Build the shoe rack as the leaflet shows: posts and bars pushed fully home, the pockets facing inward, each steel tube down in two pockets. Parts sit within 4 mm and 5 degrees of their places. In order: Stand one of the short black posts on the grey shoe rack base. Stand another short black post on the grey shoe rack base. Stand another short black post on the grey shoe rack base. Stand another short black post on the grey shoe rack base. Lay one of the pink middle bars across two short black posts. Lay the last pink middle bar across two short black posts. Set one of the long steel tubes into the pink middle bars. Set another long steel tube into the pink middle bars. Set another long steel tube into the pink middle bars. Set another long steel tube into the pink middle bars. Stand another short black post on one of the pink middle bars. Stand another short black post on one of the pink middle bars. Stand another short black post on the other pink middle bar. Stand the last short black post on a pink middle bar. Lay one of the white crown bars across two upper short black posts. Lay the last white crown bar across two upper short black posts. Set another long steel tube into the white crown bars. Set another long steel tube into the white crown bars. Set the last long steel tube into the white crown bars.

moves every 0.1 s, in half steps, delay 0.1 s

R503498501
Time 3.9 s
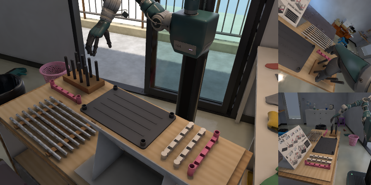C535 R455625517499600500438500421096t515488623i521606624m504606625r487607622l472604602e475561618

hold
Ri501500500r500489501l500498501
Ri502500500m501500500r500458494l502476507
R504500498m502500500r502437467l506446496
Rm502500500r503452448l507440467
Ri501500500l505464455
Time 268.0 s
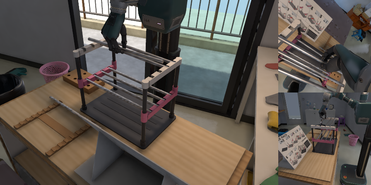C535 R484597460523593528441537428009t515534625i524558626m506559626r490541561l479540555e436533531

R501506502502502504500
R500512500505506506500
R502514499507506510500
R501514497506506508500
R502514499503504507500
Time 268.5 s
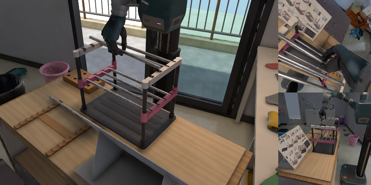C535 R483599460520593531437536431009t515534625i524558626m506559626r490541561l479540555e438533529

R501516502
R503514501501500502500
R503510501
R505506497
R509504496
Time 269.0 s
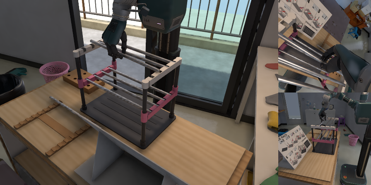C535 R483603460519593532436536432009t515534625i524558626m506559626r490541561l479540555e439534527

R510506498499500498500
R506508499
R501510502496500497500
R501512502
R501512502498500496500t500506499
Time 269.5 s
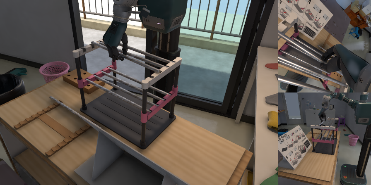C535 R484605460520593530436536432007t515535624i524557625m506558625r490541561l479540555e439535526

R501510502498500496500m500498499
hold
hold
Ri500498499
hold
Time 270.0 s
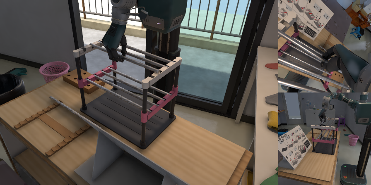C535 R483607460522593530437537432003t515539624i523556625m506556625r490541561l479540555e437536527

hold
Ri500499500
hold
hold
hold
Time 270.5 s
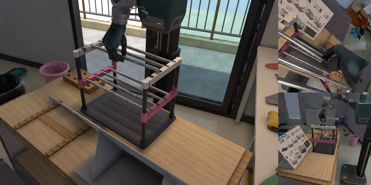C535 R483607460522593530437537432002t515538624i524556625m506556625r490541561l479540555e437536527

hold
R503488501e504490503
R503478501
R504472503
R507476506t499502499m500498499
R509482509498498501500
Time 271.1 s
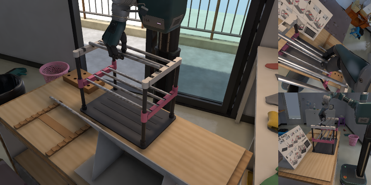C535 R483603460522593530437537432002t515539624i524555625m506556625r490541561l479540555e438534528

R511492515498496501500
R509496515500496500500t500501500
R507498510
R504498505500498500500t501501500
hold
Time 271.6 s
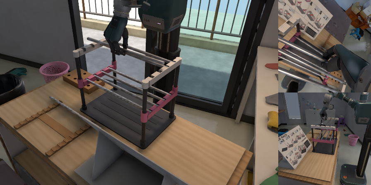C535 R485601463521593530438536430001t514539624i524555625m506555624r490541561l479540555e437533529

hold
R499500498495504494500
R496502497490508487500
R495502498490510487500m500500501
R497500499490508489500
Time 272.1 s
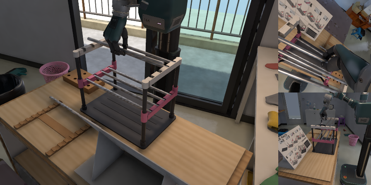C535 R485601462525593526439536430001t515539624i524555625m506555624r490541561l479540555e435534531

R502500499494506492500
Rt501502499m500499499
hold
hold
Rt500501500
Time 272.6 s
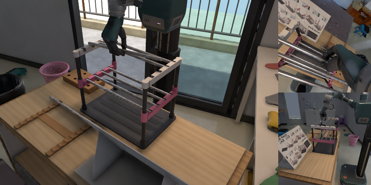C535 R484601462532592520438537431000t515540623i524555625m506555624r490541561l479540555e432535533

hold
hold
R503502501502502504500
R503506501504504509500
R504508503507504510500
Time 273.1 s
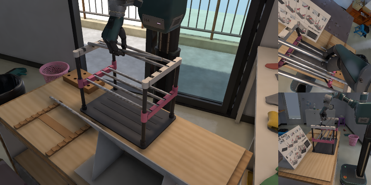C535 R484601462532593521437537431000t515540623i524555625m506555624r490541561l479540555e432535533

R504508503507504510500
R502506504507504510500
R501506502507504510500
R503510501e513496490
R503514501
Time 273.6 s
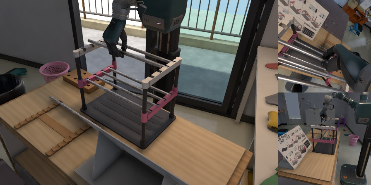C535 R484604463525594525432535436000t515540623i524555625m506555624r490541561l479540555e436534530

R503514501501500502500
R503512501
R505508497
R509504496
R509504496499500498500
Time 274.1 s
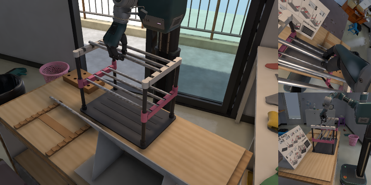C535 R484607462523594526431535437000t515540623i524555625m506555624r490541561l479540555e437534528

R506506499498500496500
R503510501
R501510502496500497500
R501512502t500502500
R501514502
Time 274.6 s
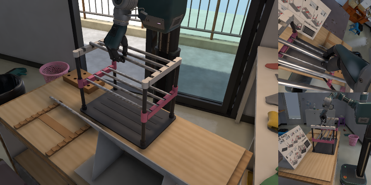C535 R484609462525593525432536436000t515541623i524555625m506555624r490541561l479540555e437535528

R503510501499500498500
R503504501t500501501i500498501m500497501r500499505l500499505
Rt500497501
Ri500496501m500497501
Rt500504499i500498499m500499499l501500500
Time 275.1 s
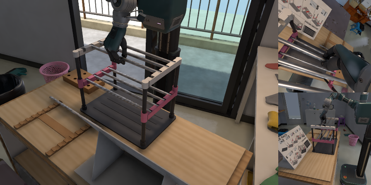C535 R484611462527593524432536436000t515541624i524554626m506553625r490540565l478539559e436537528

Rt500506498i499498498r500501498l501500498
Rt501508498i499497498m500499499r500500497l501500497
Rr500500497
Rr500501497l500501498
hold
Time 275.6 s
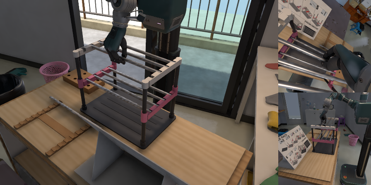C535 R484611462527593524432536436000t515542624i524553625m507552625r490540563l479539557e436537528

Rt500503500i500499500m500499500r500500499
Rt500501500m500499500r500499501l500499501
Rt500499500i500501500m500501500
Rt500499499m500502499
Rt500498500i500502500m500503500
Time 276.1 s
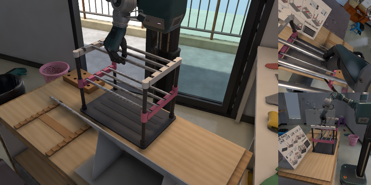C535 R484611462527593524432536436000t515541625i524554626m507552625r490540562l479539557e436537528

Rt500497500i500503500m500503500
Rt500493500i500507500m500507501r500500501l501500501
Rt500491500i500508500m500509500r500500502l501500502
Rr500500502
Rr500500502
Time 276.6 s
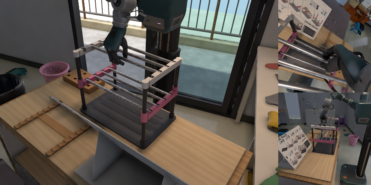C535 R484611462527593524432536436011t515534624i524561626m507560625r490540563l479539558e436537528

Rt500498500l500500501
Rr500500501
R503496501
R501488497
R497478495
R494468492
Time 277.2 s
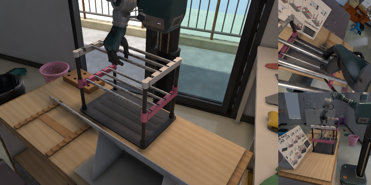C535 R484610462527593524432536436018t515530624i524563626m507564625r490540566l479539559e436536528

R491462491
R493458494e504482509
R486462498
R460472494
R432488492502498499500
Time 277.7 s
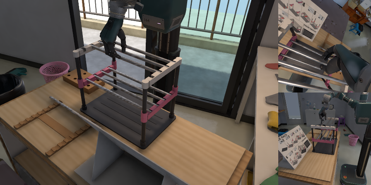C535 R481601460526593524432536436018t515530624i524563626m507564625r490540566l479539559e436533531

R407514490502496499500
R401536491502494499500
R405556491502494499500
R413568492502496499500e467546513
R420576493502496499500e472546511
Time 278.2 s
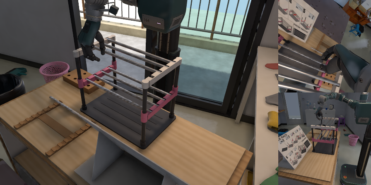C535 R459605458527593527435538434018t515530624i524563626m507564625r490540566l479539559e426540537

R425580495502496499500e475550507
R427584495502496499500e476556505
R427586495500496500500e479554503
R428588496500496500500
R432588496500496500500
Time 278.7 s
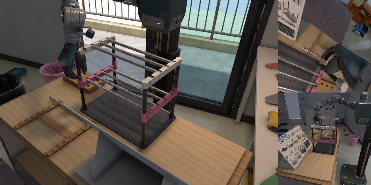C535 R438626457527592530438540432018t515530624i524563626m507564625r490540566l479539559e420553538

R434590500502496499500
R437592503
R444596508500498500500e495558498
R455598517500496500500e496558500
R469598523500496500500e495556503
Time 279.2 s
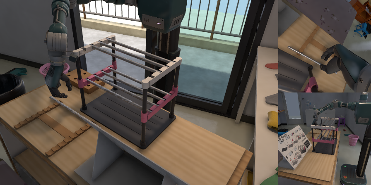C535 R421650457527591532441542431018t515530624i524563626m507564625r490540566l479539559e417568538

R482592528500496500500e496552506
R495572527500498500500
R503550521
R506528513
R505514506
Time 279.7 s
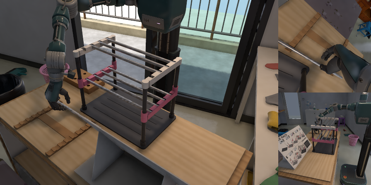C535 R416671463527590533443543430018t515530624i524563626m507564625r490540566l479539559e416579540

hold
hold
hold
R505504502502498499500
R509512505
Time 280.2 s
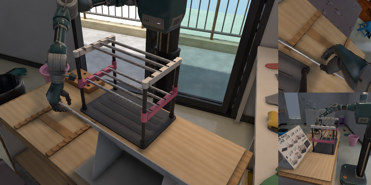C535 R416673464527590533443543430018t515530624i524563626m507564625r490540566l479539559e416580540

R511520508
R511524510
R510526513
R512524512
R508516507
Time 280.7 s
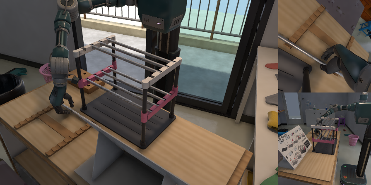C535 R418678466527590534444544430018t515530624i524563626m507564625r490540566l479539559e416583540

R507510506
R504504503
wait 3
Ri499501500
R501502502
Ri500502500
Ri500502500
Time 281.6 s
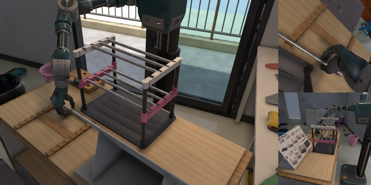C535 R419680467527590534444543430018t515530624i523563625m507564625r490540566l479539559e416584540

hold
Ri500503500
Rt500503500i501500501m500498501
Rt500505500i501498501m500496501
R504502503i501497500m500496500
R505502502t500504500i500495500m500494500
Rt500499500i500496500m500494500
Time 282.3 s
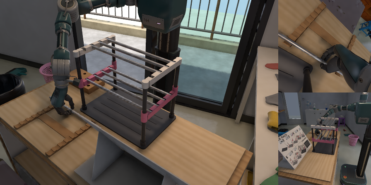C535 R419681467527590534444543430011t515534625i524560625m507560625r490540566l479539559e416584540

Rt500503499i500501500m499499499
Rt501509497i499500499m499499498r500500499l500500499
Rt501514496i499499499m499498498r500500497l500500497
Ri499497499m500496498l501500497
Ri499496499m500495498r500500497
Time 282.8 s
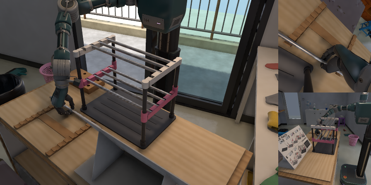C535 R419681467527590534444543430009t515535624i523559625m506559625r490540564l479539557e416585540

R503496501t501510497r500500497l501501498
R503480501l500500498e498484501
R499458498r500500497l500500498e495472504
R488440484l500500498e499470498
R481428469i500495498r500501497l500501498
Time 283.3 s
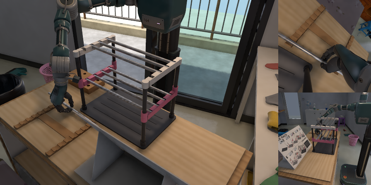C535 R419676467527590534444543430008t515536624i523560625m506559625r491540559l479539554e416582541

R487412458
R502398457
R522388461r499501499l500501499e512448479
R536386468499500503500e512444483
R545388473e515442484
